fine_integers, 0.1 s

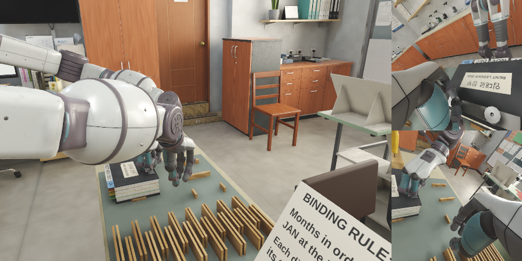R 712 145 937, -3 6 -100, 48 87 3, 14, tips 21 41 153, 33 75 154, 9 75 154. L 601 333 864, -2 -6 -100, 44 90 -7, 8, tips 24 -37 133, 27 -74 135, 9 -55 80. Base. Camera 751 -590 1351, 2 94 -34, 100 -2 -2
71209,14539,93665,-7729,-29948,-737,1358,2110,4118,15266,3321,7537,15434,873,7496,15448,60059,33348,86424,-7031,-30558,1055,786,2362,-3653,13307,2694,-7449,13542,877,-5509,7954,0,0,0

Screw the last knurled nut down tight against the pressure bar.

71155,14519,93647,-7731,-29944,-752,1359,2105,4118,15269,3319,7559,15438,870,7527,15436,59829,33368,86511,-11115,-29070,866,0,2657,-5266,12639,3004,-5875,12744,879,-5512,7944,-9,4,0
